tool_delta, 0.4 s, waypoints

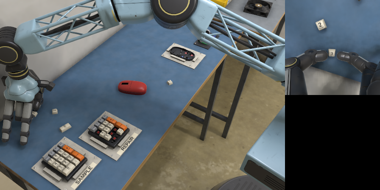R -365 770 672, 0 100 -2, -19 -2 -98, 20, tips 0 -23 158, 30 124 157, 0 20 160, -30 125 157. Base. Camera 780, 1 71 70, 100 -1 0

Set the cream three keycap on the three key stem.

R500499507500500500499t500500500i500500500m500499500r500500501 B500500500
